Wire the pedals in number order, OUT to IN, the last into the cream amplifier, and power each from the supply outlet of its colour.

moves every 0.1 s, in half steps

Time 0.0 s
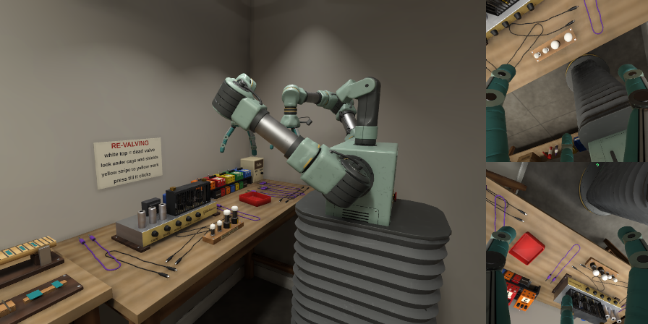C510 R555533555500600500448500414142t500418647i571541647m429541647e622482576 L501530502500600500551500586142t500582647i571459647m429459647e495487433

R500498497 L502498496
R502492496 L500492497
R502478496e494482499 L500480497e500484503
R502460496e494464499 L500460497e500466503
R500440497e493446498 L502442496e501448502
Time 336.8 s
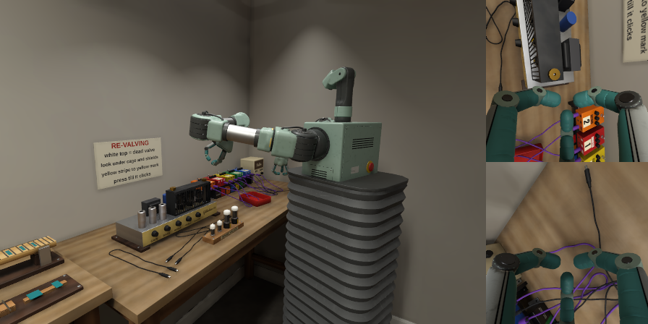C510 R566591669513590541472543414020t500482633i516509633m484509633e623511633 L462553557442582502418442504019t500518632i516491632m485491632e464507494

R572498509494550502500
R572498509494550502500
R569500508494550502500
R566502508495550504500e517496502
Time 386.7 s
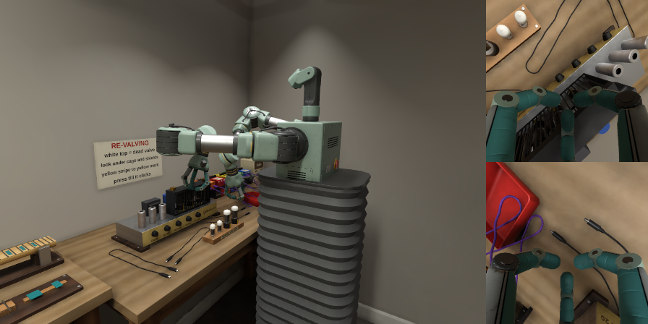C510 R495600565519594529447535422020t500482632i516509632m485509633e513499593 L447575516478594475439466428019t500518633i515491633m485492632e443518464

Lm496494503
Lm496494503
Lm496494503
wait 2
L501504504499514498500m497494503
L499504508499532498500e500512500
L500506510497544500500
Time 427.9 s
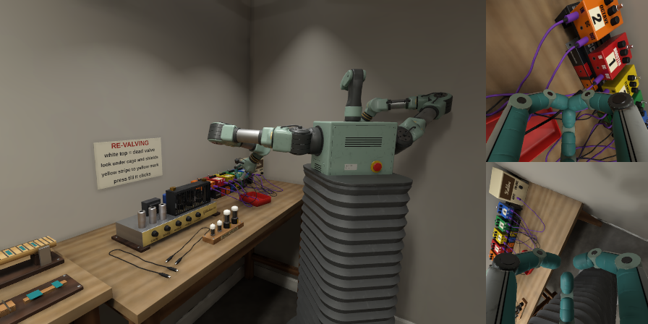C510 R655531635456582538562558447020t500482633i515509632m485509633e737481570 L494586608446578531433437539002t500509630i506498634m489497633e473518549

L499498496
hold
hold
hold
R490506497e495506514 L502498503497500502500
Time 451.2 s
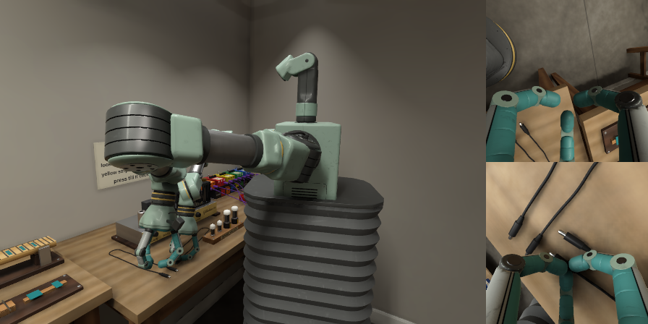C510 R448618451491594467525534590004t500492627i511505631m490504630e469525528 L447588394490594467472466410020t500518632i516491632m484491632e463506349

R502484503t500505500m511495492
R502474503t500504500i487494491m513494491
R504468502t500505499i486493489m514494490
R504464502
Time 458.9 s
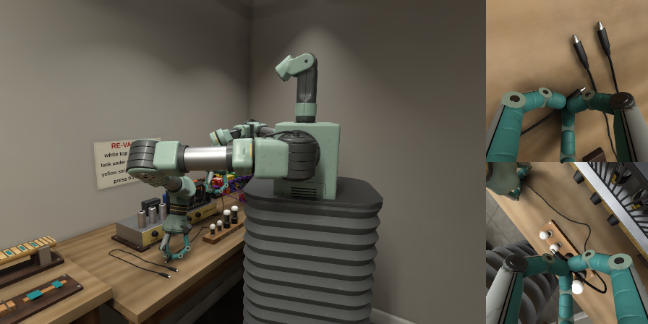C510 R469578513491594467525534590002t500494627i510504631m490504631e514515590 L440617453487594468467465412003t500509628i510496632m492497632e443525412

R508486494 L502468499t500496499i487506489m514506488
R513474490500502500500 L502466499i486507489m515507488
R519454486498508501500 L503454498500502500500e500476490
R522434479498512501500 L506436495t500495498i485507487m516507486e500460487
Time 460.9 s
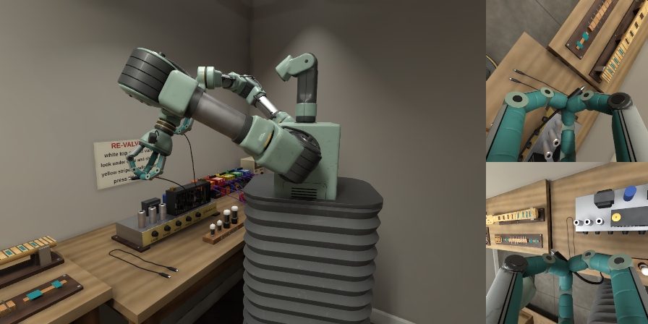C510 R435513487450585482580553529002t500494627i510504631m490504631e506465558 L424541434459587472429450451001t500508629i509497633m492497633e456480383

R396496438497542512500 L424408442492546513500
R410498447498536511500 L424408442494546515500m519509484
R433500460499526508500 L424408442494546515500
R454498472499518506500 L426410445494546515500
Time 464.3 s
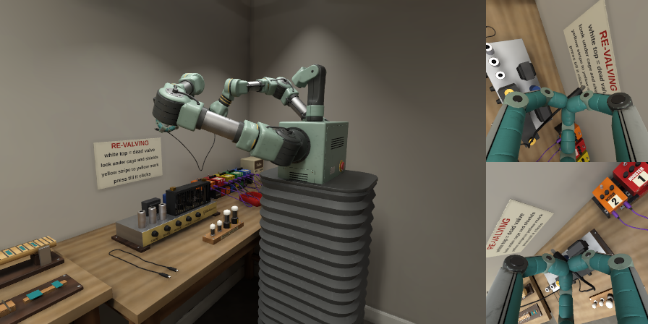C510 R460513576444581518577558475002t500494627i510504631m490504631e551461595 L418513529441578520426437524001t500508629i509497633m492498634e450490445

B496443427
B497448433
B498455441
B498462451
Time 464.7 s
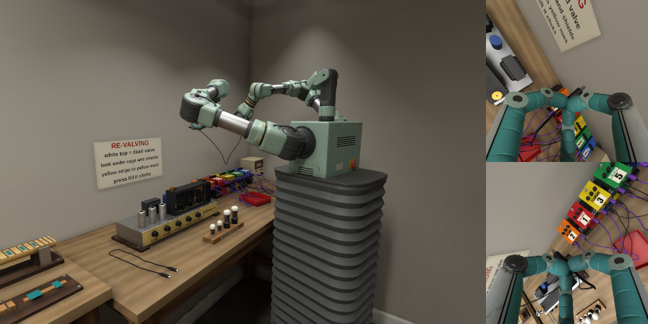C510 R493513614449581528571559461002t500494627i510504631m490504631e586462615 L443513575445578530432437538001t500508629i509497633m492498634e457491488

B499471463
B500480475
B500490487
hold
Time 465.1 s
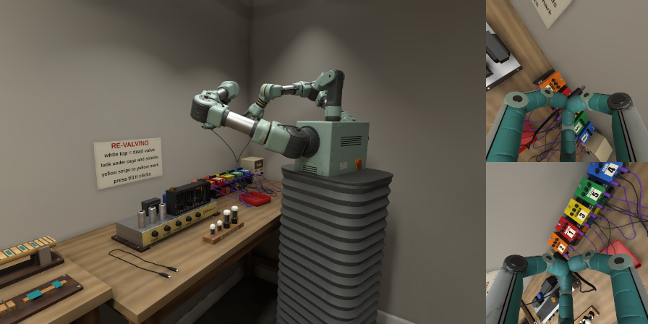C510 R505513624451581532568559456002t500494627i510504631m490504631e601462621 L452513589447578534435437542001t500507629i509497633m492498634e462491505

hold
hold
hold
hold
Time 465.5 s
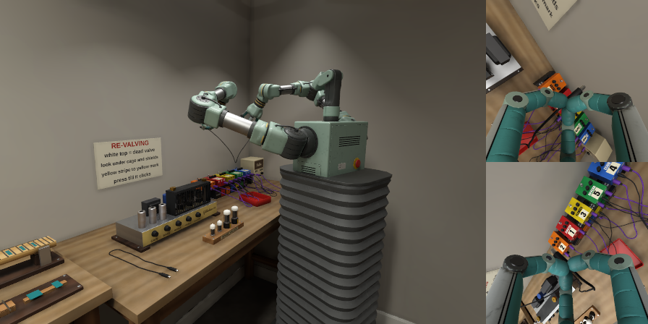C510 R503513623451581532569558456002t500494627i510504631m490504631e601462621 L450514587448578534434437542001t500508629i509497633m492498634e462491505

hold
hold
hold
hold
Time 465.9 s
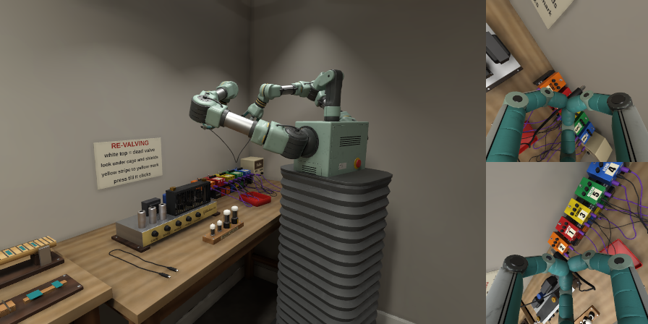C510 R504513623451581532568558456002t500494627i510504631m490504631e601462621 L451513588447578534435437542001t500508629i509497633m492498634e462491505

hold
L504496499
hold
hold
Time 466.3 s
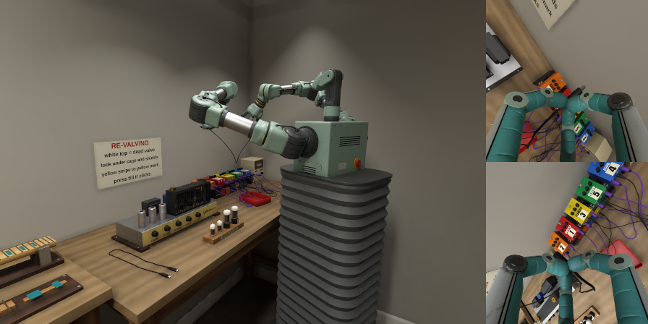C510 R504513623451581532568558456002t500494627i510504631m490504631e601462621 L451513588447578534435437542001t500508629i509497633m492498634e462491505

R506498501
hold
hold
L503498498
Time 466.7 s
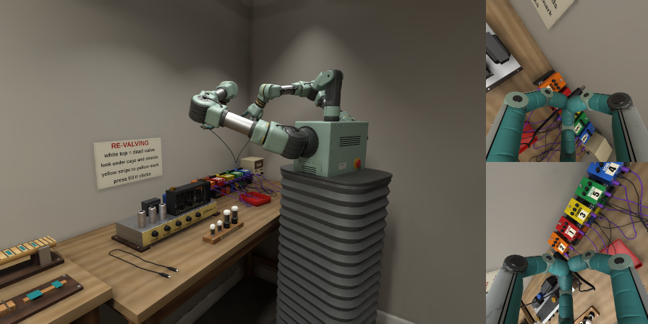C510 R504513623451581532568558456002t500494627i510504631m490504631e602462621 L451513588447578534435437542001t500508629i509497633m492498634e462491505

R503508500 L504508499
R503524500 L504520499
R500548503 L504542499
R496572505 L503562500
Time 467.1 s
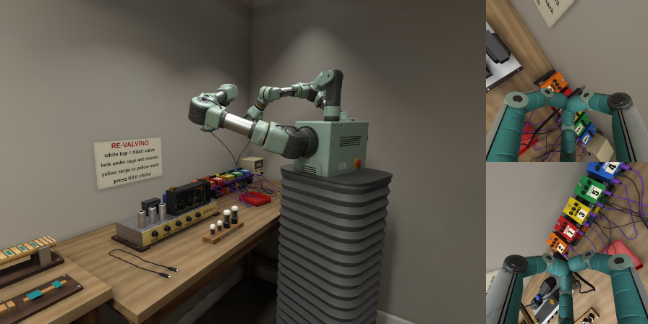C510 R503518624451581532568559456002t500494627i510504631m490504631e601463622 L451518588447578534435437542001t500508629i509497633m492498634e462492505

R495598506 L503588500
R492618506 L503606500
R492632506e462564529 L502620499
R492636506e460568527 L504620499
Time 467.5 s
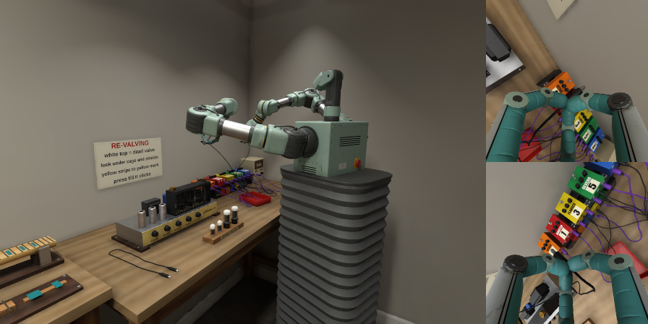C510 R501537625451581532568558456002t500494627i510504631m490504631e597471626 L451535588447578534435437542001t500507629i509497633m492498634e459502504

R492638506 L503610498
R491638504 L504594499
R492638506 L504570499
R492636506 L504548499
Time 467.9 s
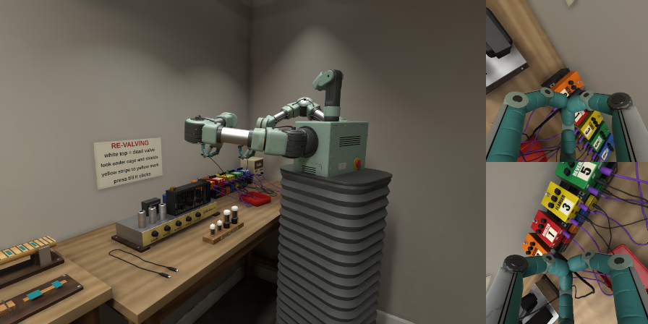C510 R499560626451581532568558456002t500494627i510504631m490504631e590483630 L451551588447578534435437542001t500507629i509497633m492498634e457511503

R492636506 L504526499
R490636507500500500500
R490636507
R490636507
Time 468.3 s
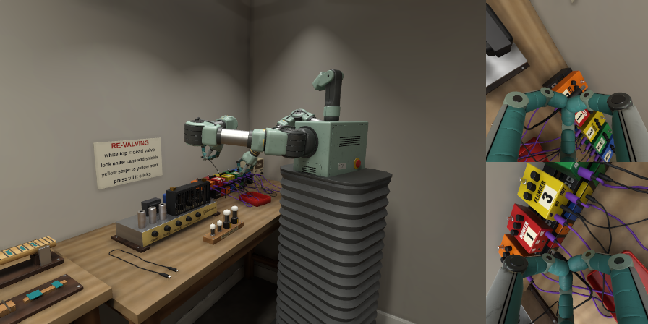C510 R497583628451581532569558456002t500494627i510504631m490504631e584500633 L451553588447578534435437542001t500507629i509497633m492498634e457514503

R489630508
R486618511500500500500
R481602514
R478586517
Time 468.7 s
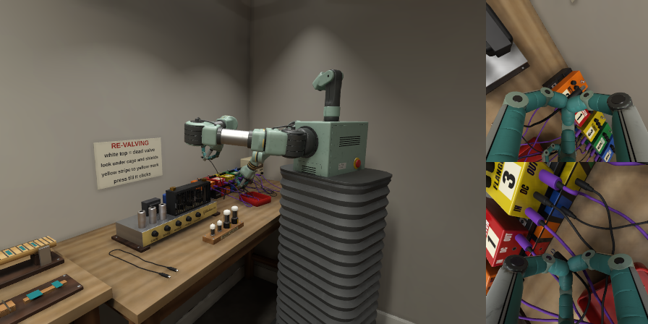C510 R494603630452582532569558456002t500494627i510504631m490504631e579516633 L451553588447578534435437542001t500507629i509497633m492498634e457514503

R475566516
R478550517t500506498i485493489m515493489
R482534513
R489522508
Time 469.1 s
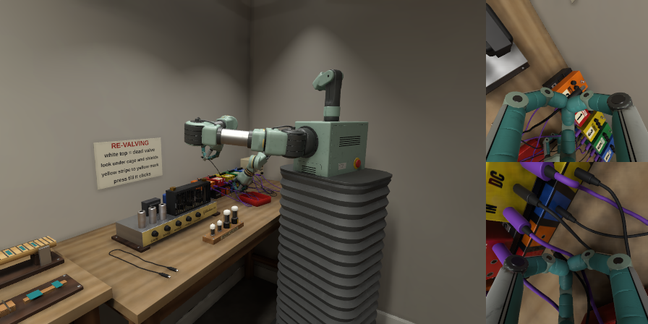C510 R490611632452582532569558456001t500494628i510504632m491503632e576525631 L451553588447578534435437542001t500507629i509497633m492498634e457514503

R495512504
Rt500507497i484493487m516493487
hold
hold
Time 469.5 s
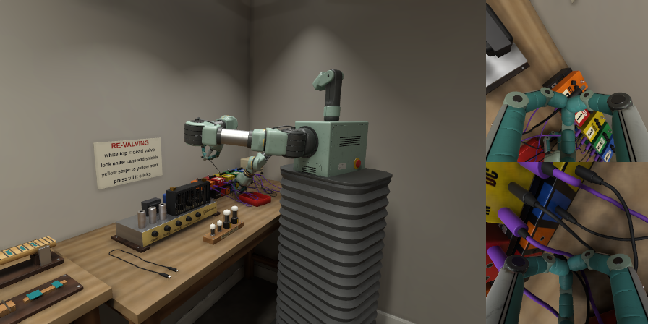C510 R489612633452582532569558456001t500495628i510504632m491504632e576527631 L451553588447578534435437542001t500507629i509497633m492498634e457514503

hold
hold
Rt500509494i481491483m519491483
Rt500515489i474487473m526487473
Rt500516488i474486471m527486471
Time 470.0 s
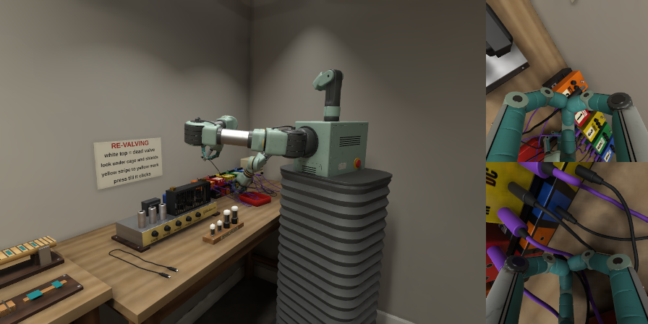C510 R489612633452582532569558456001t500495628i510504632m491504632e576527631 L451553588447578534435437542001t500507629i509497633m492498634e457514503

Ri473486471
Ri473486470m527486470
hold
Rt500515488i473487471m528486470
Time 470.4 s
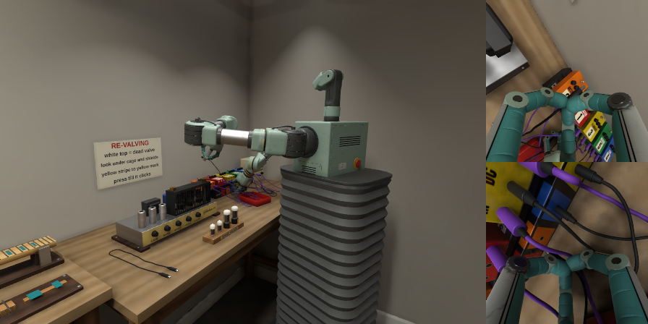C510 R489612633452582532569558456000t500497628i509503632m491503632e576527631 L451553588447578534435437542001t500507629i509497633m492498634e457514503

hold
hold
hold
hold
R500498503
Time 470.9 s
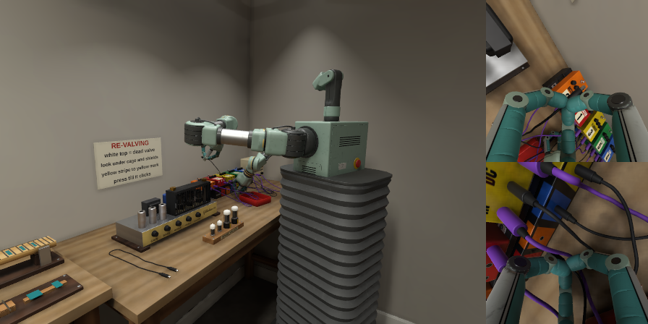C510 R489612633452582532569558456000t500497628i509502632m491503632e576527631 L451553588447578534435437542001t500507629i509497633m492498634e457514503

R495500506t500513490i475489476m525488475
R490502510498502501500t500511492i477490479m523489478
R487504512497504500500t500510493i479491481m522490481
R486502511t500510493i480491484m519492485
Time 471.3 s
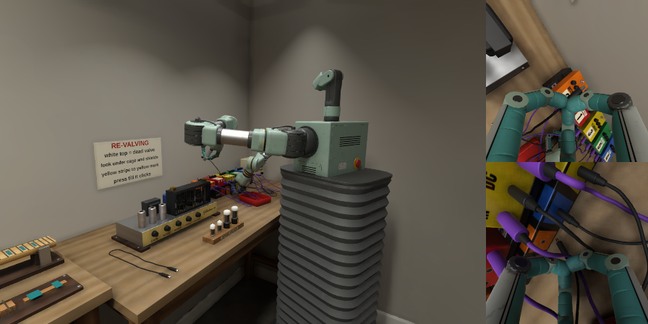C510 R488613634452582532568558455000t500497629i508502632m493501631e575528630 L451553588447578534435437542001t500507629i509497633m492498634e457514503

R487502510t500509494i481492485m518493486
R493500508500502500500
Ri482493486m518493486
Rt500509494
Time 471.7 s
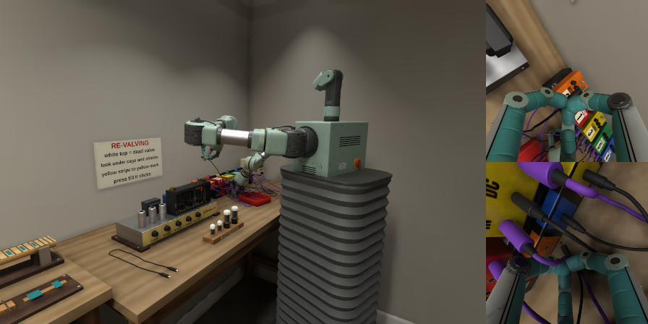C510 R486613636453582532568557454000t500497630i508502632m492501632e573529629 L451553588447578534435437542001t500507629i509497633m492498634e457514503

Rt500508494i483493486
Rm518493486
hold
hold
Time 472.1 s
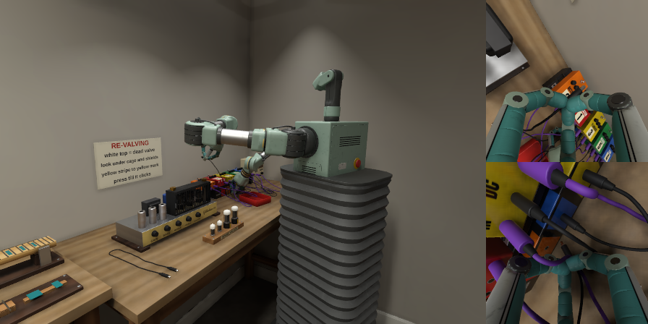C510 R486613636453582532568557454000t500497630i508502632m492501632e573529629 L451553588447578534435437542001t500507629i509497633m492498634e457514503

hold
Ri483493487m517493487
R504496499
hold
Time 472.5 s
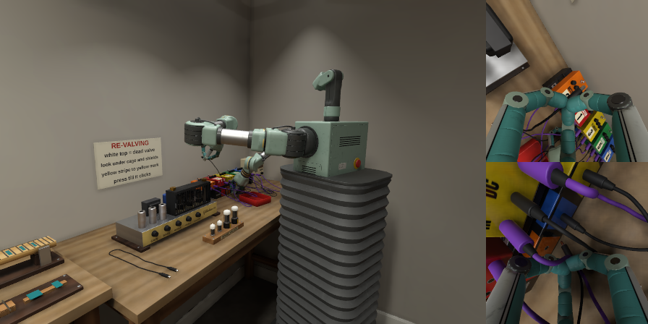C510 R486613635453582532568557454000t500497630i508502632m492501632e573529629 L451553588447578534435437542001t500507629i509497633m492498634e457514503

hold
hold
hold
hold
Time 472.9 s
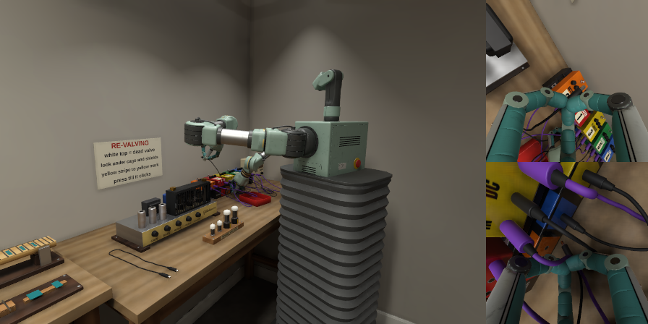C510 R486613636453582532568557454000t500497630i508502632m492501632e574529629 L451553588447578534435437542001t500507629i509497633m492498634e457514503

hold
hold
hold
hold
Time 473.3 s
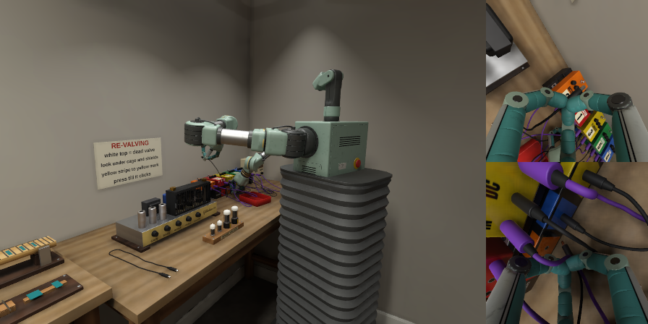C510 R486613636453582532568557454000t500497630i508502632m492501632e574529629 L451553588447578534435437542001t500507629i509497633m492498634e457514503

hold
hold
hold
hold
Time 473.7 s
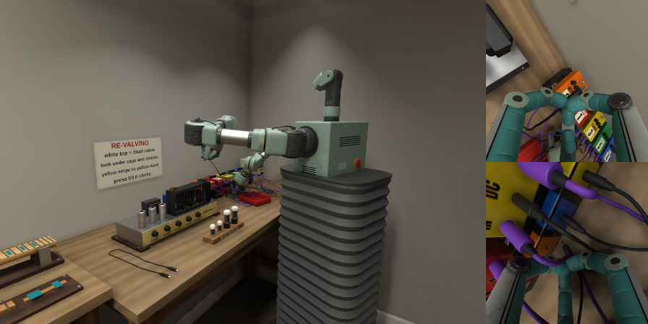C510 R486613636453582532568557454000t500497630i508502632m492501632e574529629 L451553588447578534435437542001t500507629i509497633m492498634e457514503

hold
hold
R502498499
hold
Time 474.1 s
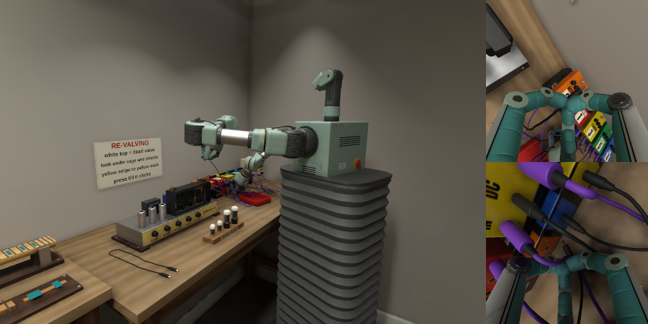C510 R486613636453582532568557454000t500497630i508502632m492501632e574529629 L451553588447578534435437542001t500507629i509497633m492498634e457514503

hold
hold
hold
hold
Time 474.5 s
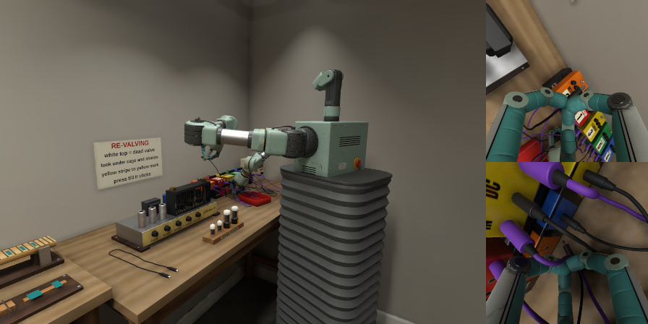C510 R485613636453582532568557454000t500497630i508502632m492501632e573529629 L451553588447578534435437542001t500507629i509497633m492498634e457514503

hold
hold
hold
hold
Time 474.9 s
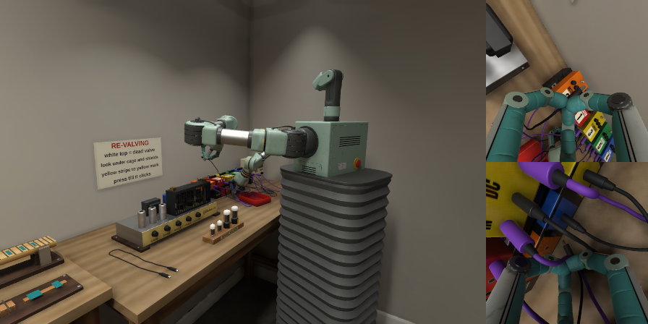C510 R485613636453582532568557454000t500497630i508502632m492501632e573529629 L451553588447578534435437542001t500507629i509497633m492498634e457514503

hold
hold
hold
hold
